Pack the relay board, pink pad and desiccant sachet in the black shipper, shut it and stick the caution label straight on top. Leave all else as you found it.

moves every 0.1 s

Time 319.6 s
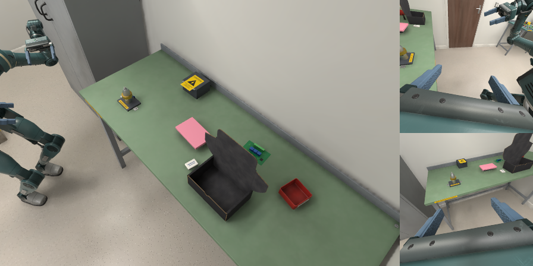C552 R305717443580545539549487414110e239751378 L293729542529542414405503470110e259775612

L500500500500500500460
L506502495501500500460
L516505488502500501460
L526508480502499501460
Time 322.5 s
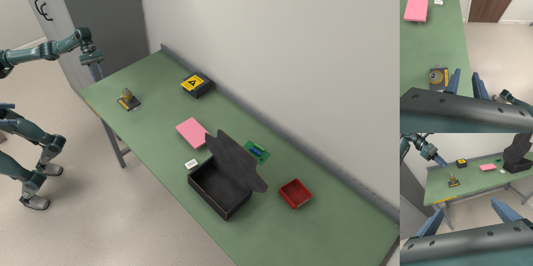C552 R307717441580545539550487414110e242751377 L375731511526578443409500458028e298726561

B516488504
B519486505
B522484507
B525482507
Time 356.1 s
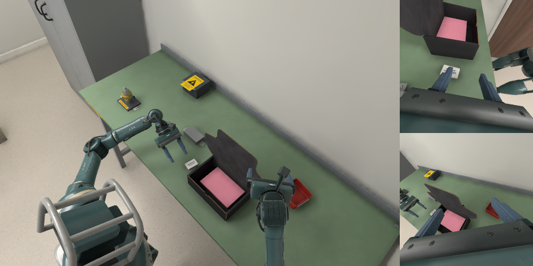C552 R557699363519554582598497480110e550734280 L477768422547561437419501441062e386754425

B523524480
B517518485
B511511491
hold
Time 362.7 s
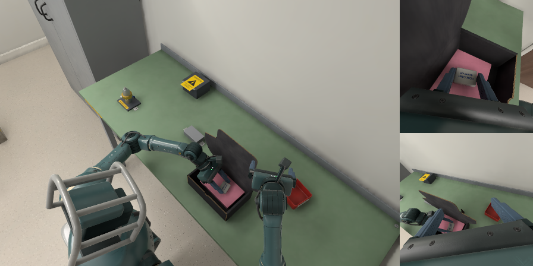C552 R560699368523554581597497475110e549734285 L527774386562568461446500416050e423753432

hold
hold
R500500500500500500460 L500500500500500500518
R500500500500500500460
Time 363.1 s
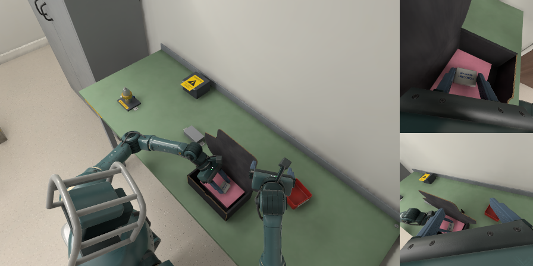C552 R560699368523554581597497475105e549734285 L527774386562568461446500416050e423753432

R500500500500500500460
R500500500500500500460
R500500500500500500460
R500500500500500500462
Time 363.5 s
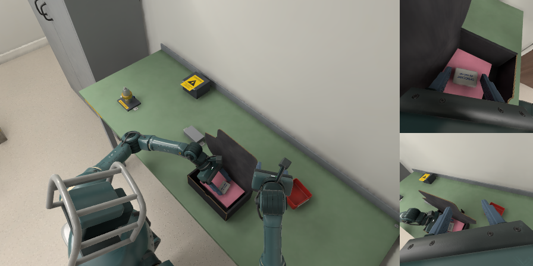C552 R560699368523554581597497475064e549734285 L527774386562568461446500416068e423753432

hold
hold
hold
hold
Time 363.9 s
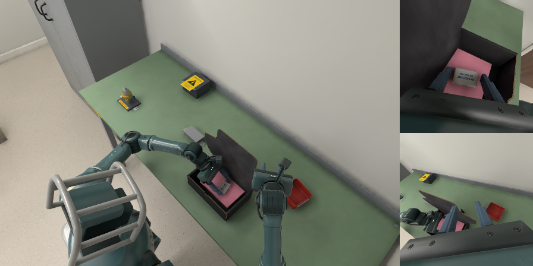C552 R560699368523554581597497475040e549734285 L527774386562568461446500416068e423753432

R499501501500497500500 L497494502
R498502504500493500500 L491482506
R497503506500489500500 L486468509
R497504507499486500500 L484458510
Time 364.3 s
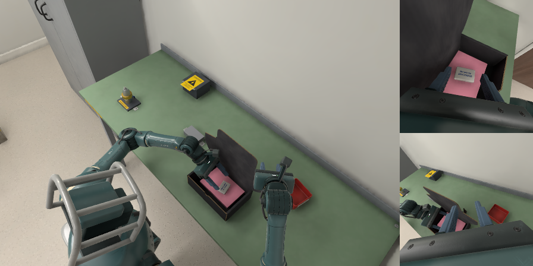C552 R559700370512555583599497487040e549735286 L522764389562568461446500416068e421750434

R497505507499485501500 L479455511499502500500
R497505508499485501500 L473457514499504499500
R496505508499485500500 L471460519498505498500
R496505507500485500500 L472461524498506497500
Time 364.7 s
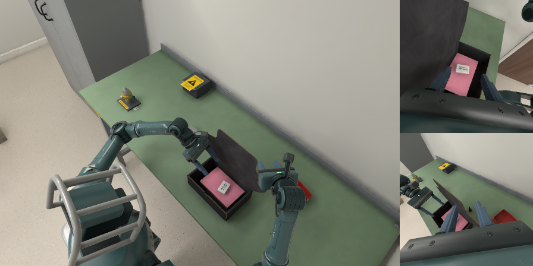C552 R557702373495556583600497508040e548735290 L512747395561566457443500418068e413743438

R497505507500485500500 L476462529498506497500
R497505507499485501500 L480464534498506498500
R496504506499485501500 L486469539498506498500
R496504506499485500500 L491473543498506498500
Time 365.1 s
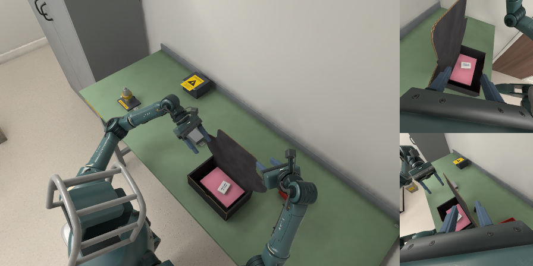C552 R555704376473556578594499534040e548735295 L503730412559562448434500424068e408738439

R497505506499484500500 L497480547498505498500
R497505506499485500500 L504489550499505498500
R497505506500485500500 L510500550499505498500
R497504506500485500500 L515510547499504498500
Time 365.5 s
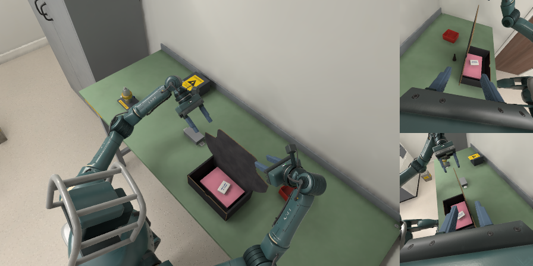C552 R554706378457557570585499553040e546731302 L504726431557559443429500430068e414733437

R498504505499487501500e496484511 L517516541499502499500
R498504505499488500500e495484509 L516519533500501499500
R498503503500491500500e496489508 L512516521500501499500
R499501501500496500500 L507509510
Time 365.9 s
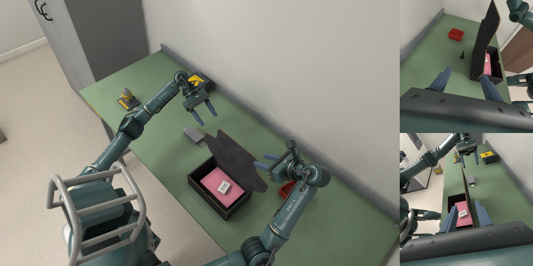C552 R553708380444557560573500568040e544725306 L510733446556556439426500433068e427728432

R500500500
hold
L500501500
hold
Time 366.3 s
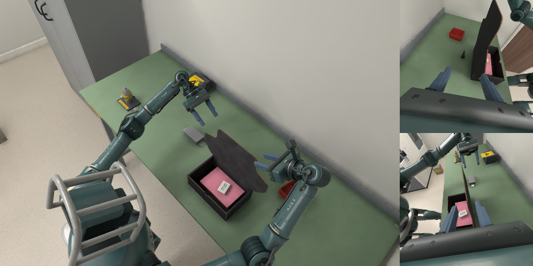C552 R553708380445557560573500568040e544725306 L510733446556557440426500432068e428728432

hold
R493508508500500500482 L500500500500500500483
R485517517
R480522522
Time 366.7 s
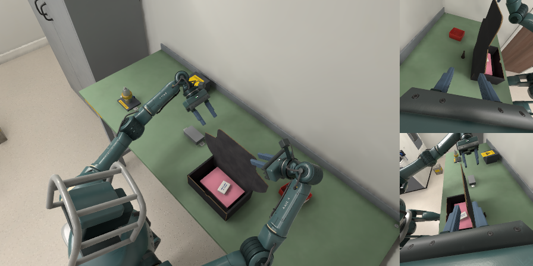C552 R549713385445557560573500568024e544729307 L510733446556557440426500432052e428728432

R479523523
R480521521
R483519518
R490511511
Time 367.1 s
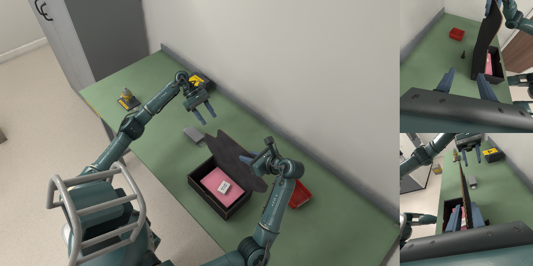C552 R541721394445557560573500568022e543737310 L510733446556557440426500432051e428728432

hold
hold
hold
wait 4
R500500500500500500494
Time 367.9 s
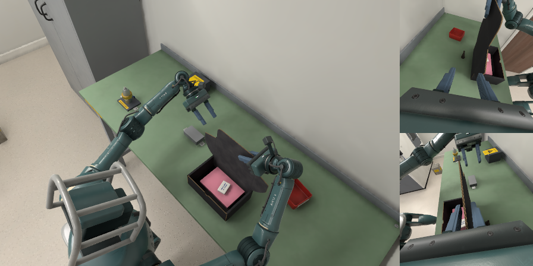C552 R541721394445557560574500568022e543738310 L510733446556557440426500432051e428728432

hold
R500500500500500500494
hold
R500500500500500500497
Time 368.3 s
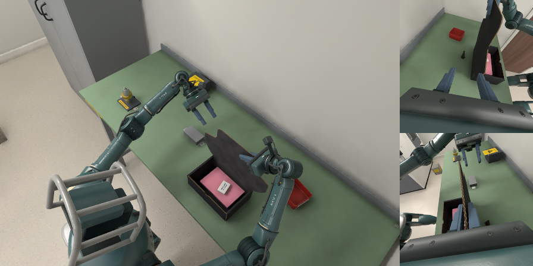C552 R541721394445557560574500568010e543738310 L510733446556557440426500432051e428728432

hold
R500500500500500500497
hold
L503504496
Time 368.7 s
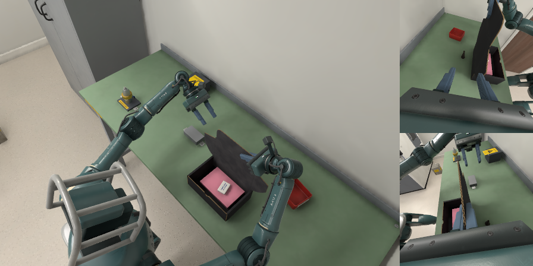C552 R541721394445557560574500568002e543738310 L510733446556557440426500432051e428728432

L508512489
L511518482
R500500500500500500504 L510519478
L504516476
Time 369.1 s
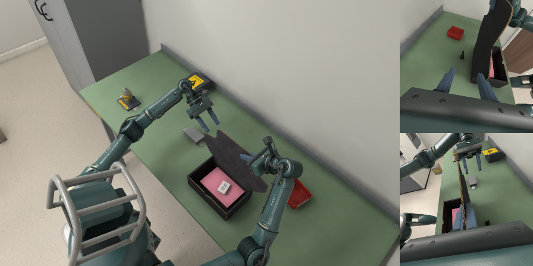C552 R541721394445557560574500568002e543738310 L514740439556557440426500432051e425736433

L495509476
L490504477
R500500500500500500500 L491502475
L498502473500501501500
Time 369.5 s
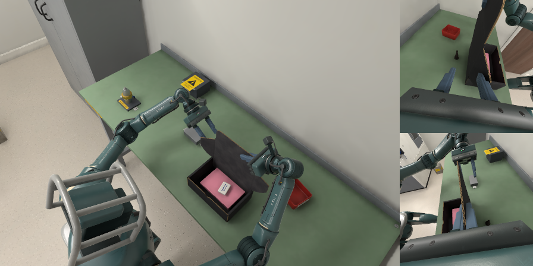C552 R541721394444558559572500569002e543737310 L511743429556557440427500432050e417743436

L505502475
L512502477
L517503478
L520503480
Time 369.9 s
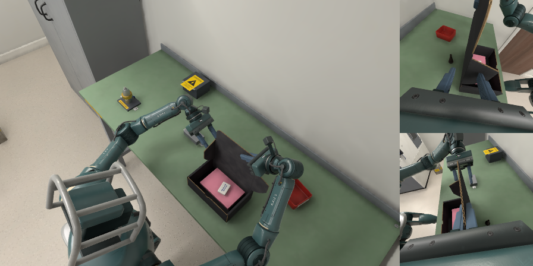C552 R541721394444558560573500568002e543737310 L515743419555558440426500432051e419744436

L520501480
L516500485
hold
hold
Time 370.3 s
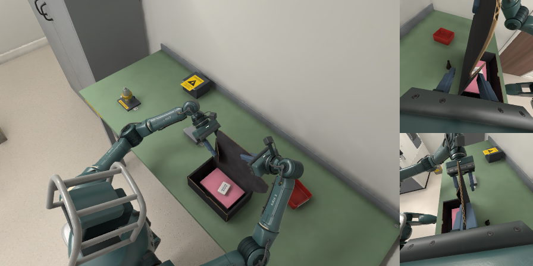C552 R541721394444558560573500568002e543737310 L521744413555558440426500432051e424744434

L501500501
hold
L501500500500500500460
L502500501500500500460
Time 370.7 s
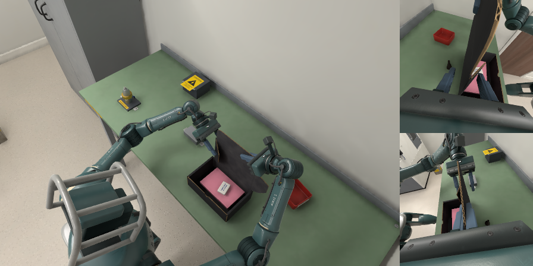C552 R541721394445557560573500568002e543737310 L521744413555558440426500432051e424744434

L502500501500499500460
R500500500 L501500501500499500467
L500500501
hold
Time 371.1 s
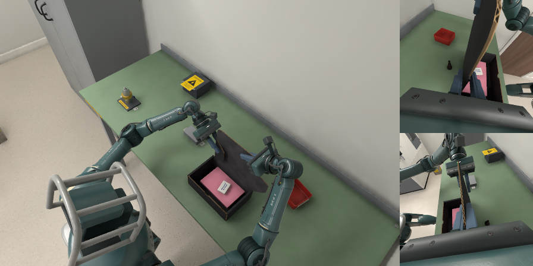C552 R541721394445557561574499567002e543738310 L522744413556558440427500432013e424744434

hold
hold
hold
R500500499500500500537
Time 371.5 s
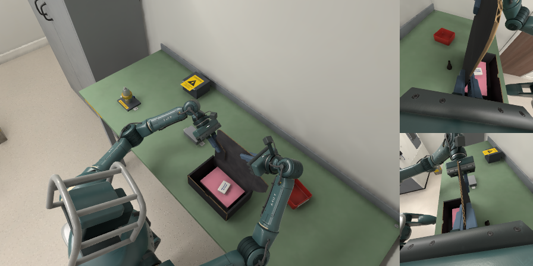C552 R541721394445557561574499568003e543738310 L522744414555558440426500432008e424744434

hold
R500500500
hold
L500500500500500500500
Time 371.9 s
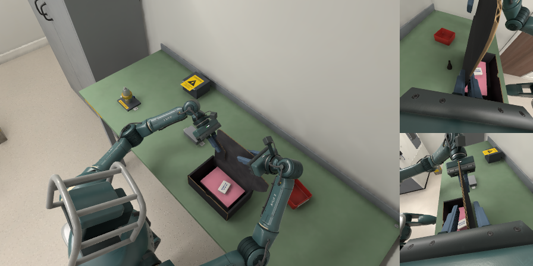C552 R541721394445557561574499568038e543738310 L522744414556557440427500432008e424744434

hold
hold
hold
R504503496
R511508488
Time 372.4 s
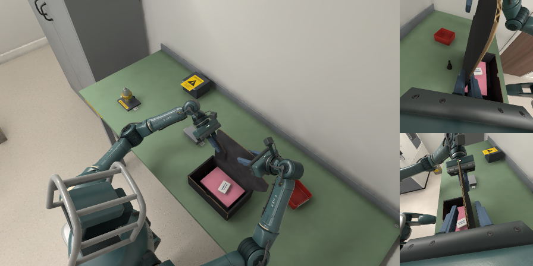C552 R542722393445557561574499568039e543738310 L522744414556557440427500432008e424744434

R518515479
R523523474
R525527472
R524530472
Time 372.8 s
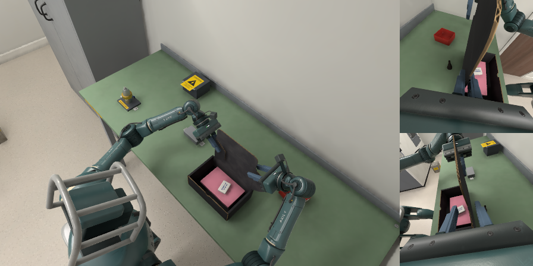C552 R552733382445557561574499568039e546744300 L522744414556557440427500432008e424744434

R520528475
R516523479
R509516483
R499508485
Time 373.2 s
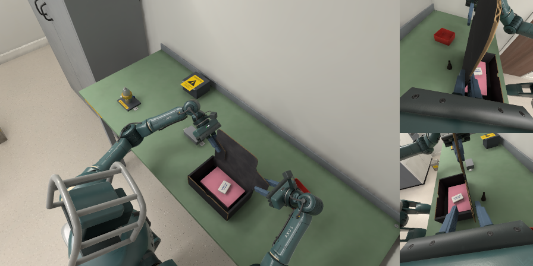C552 R558742373445557561574499568039e547750292 L522744414556557440427500432008e424744434

R491501488499504500500
R487499491499512500500
R484499494500517501500
R482500496501518501500
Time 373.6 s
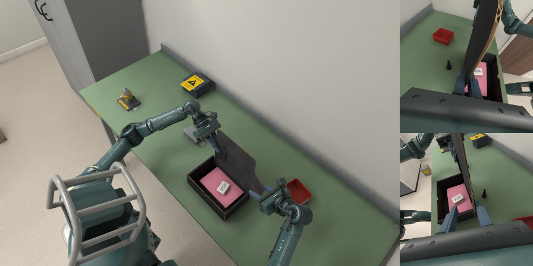C552 R552742369458557570586500552040e547755280 L521744413554558439425500433008e424744434

R481500499500518500500 L501500501500498500497
R480500503500518500500 L502500501500498500504
R479501505500518501500 L501500499501497498500
R476502504500518501500e497504487 L498500496505497494500
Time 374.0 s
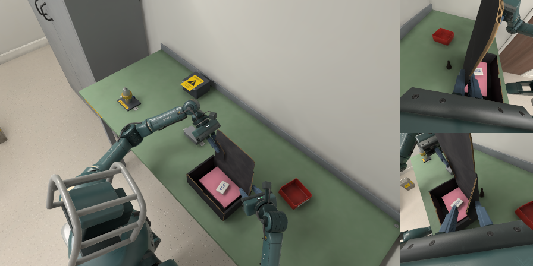C552 R544742370480558579597500525040e545758270 L521744413555558440425503434008e424744434

R476505503500517500500 L495501493508497491500
R477507503500516500500 L493502493509498489500
R479508501500513501500 L492503492510498488500
R484509498500507501500 L492504491511498488500
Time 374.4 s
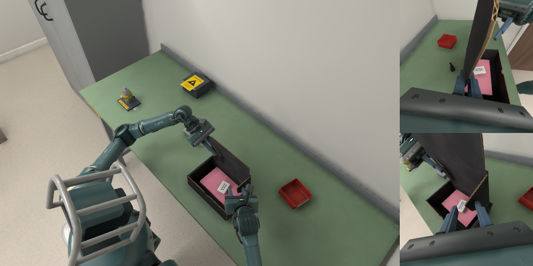C552 R535745370498557582600500503040e544759266 L517744410566556449429525434008e415748436

R489510495 L491506491511499488500
R491511493500501500500 L491507491512500487500
R491512492 L490509490512500487500
R491513492 L490510490512500487500
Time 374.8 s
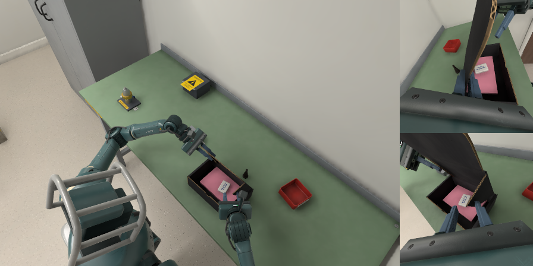C552 R531749367499557582600500501040e543760261 L514746406576550458435547440008e405752438

R491514493 L491512491512500487500
R492515494 L491512492512500487500e477508500
R497509490499500500500 L492513493512500488500
R505498481497501500500 L493513494512500489500
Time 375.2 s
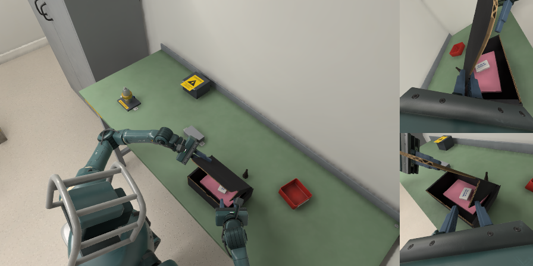C552 R528754362500558581600500500040e541760254 L509751402586539468449572452008e395756438

R510490474495502500500 L494514494511500490500
R511486470494503500500 L494513495510500491500
R509489476495503500500 L496511497507500493500
R505495488
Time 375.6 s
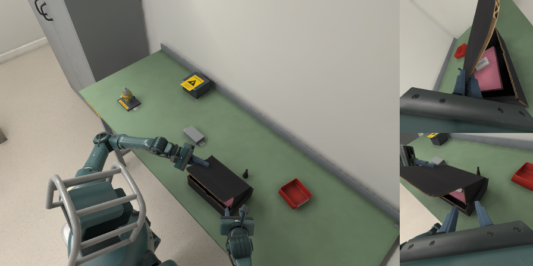C552 R532749351503564577600499496039e539752245 L507754400591531473460584462008e389761437

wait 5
R500501501
hold
hold
hold
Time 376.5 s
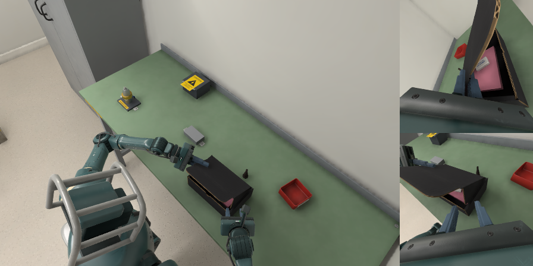C552 R533750351503564577600500496039e539752244 L507754400591531473460584462008e389761436

R498487499499500500460
R495473499
R491462501
R486459504
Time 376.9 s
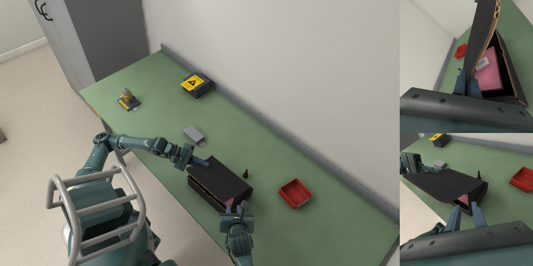C552 R531742351503564576600500496025e542750251 L507754400591531473460583462008e389761436

R477466515
R469479526
R464489533
R463497534
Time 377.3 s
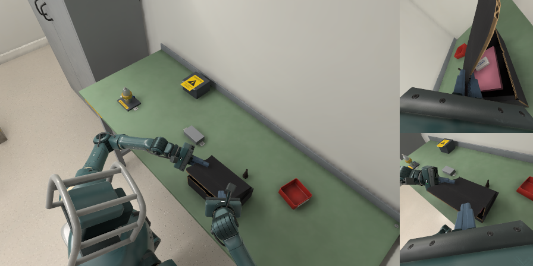C552 R520729359503565576600500496000e549744274 L507754400591531473460583462008e389761436

R464501535
R467504535
R471507534
R474510532
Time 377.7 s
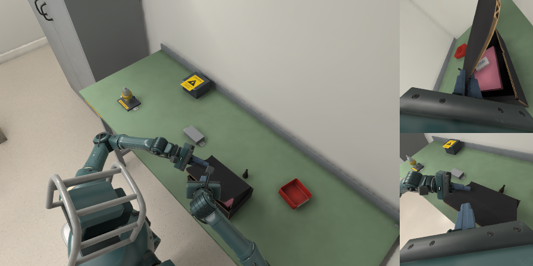C552 R503730376503565576600500496000e547740296 L508754400591531473460583462008e389761436

R478511529
R483512522
R486517508
R488522495
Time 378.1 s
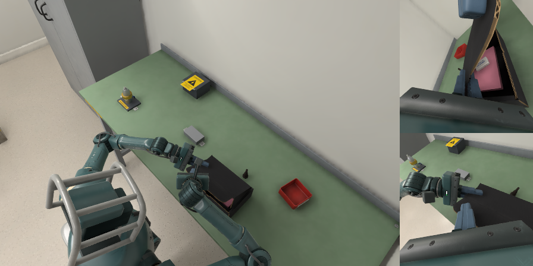C552 R494736385503565576600500496000e544741307 L507754400591531472460583462008e389761436

R491525492
R493526494
R498527498 L501498502
R503526502
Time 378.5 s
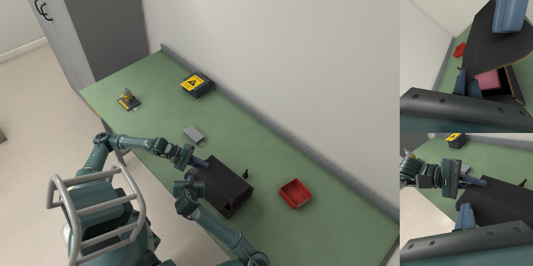C552 R492746383503564577600499496000e544748304 L507756400591533473459583463008e389761436

R507523505
R509521507
R511517508
R511514509
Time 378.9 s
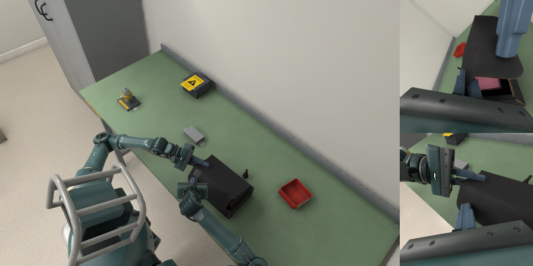C552 R495754386503564577600500497000e544753301 L508755401591533473459583463008e389761436

R510512508 L499499499499501499500
R509511506 L498500499500501498500
R507510505 L498501498501501497500
R505509503 L497501497501501496500
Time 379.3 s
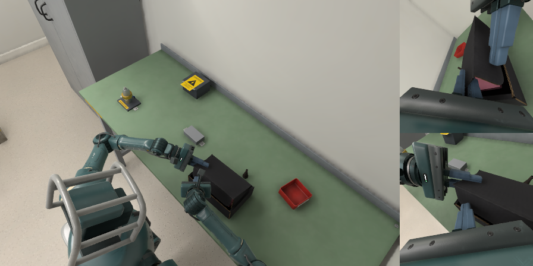C552 R498757389503564577600500497000e544756299 L508756401591531474461585465008e389761436

R502508500 L497503497503500495500
R500508498 L496506496504500494500
R498506497 L496507496505501494500
R498503494 L496509496505501494500
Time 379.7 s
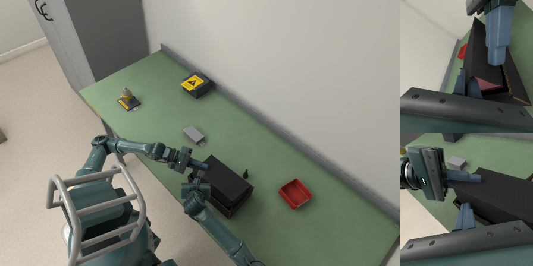C552 R497760388503564577600500497000e544757299 L507757400594524476469590471008e386764435

R499494487 L497510497505501495500
R503484481 L497510497505501496500
R509476480
R517472485
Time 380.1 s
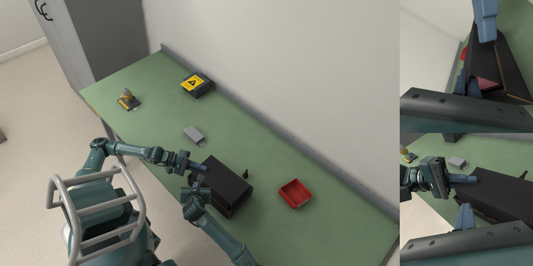C552 R498754381503564577600500496000e546753294 L506759399595519476475594477008e384767434

R528480495
R535492504
R527505506
R515513504
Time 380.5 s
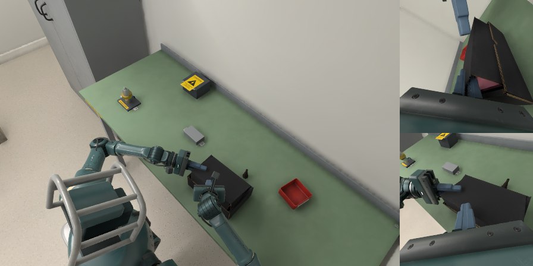C552 R510750381503564576600500497000e547752287 L506759399595519476475594477008e384767434

R506511502
hold
hold
hold
L499502500499500500516
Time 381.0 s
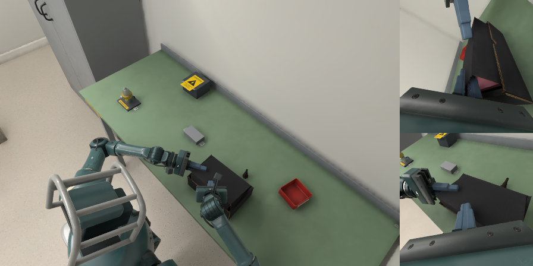C552 R512752381503564577600500497000e547753285 L506760399595519477475594477008e384767434

hold
hold
hold
L501500500
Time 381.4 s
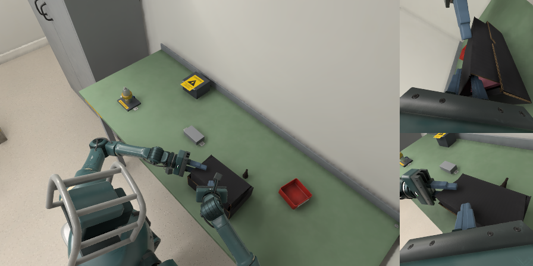C552 R512752381503564577600500496000e547754285 L505760399595519476475594477024e383767433

hold
L495499502
L484496504
L475494506
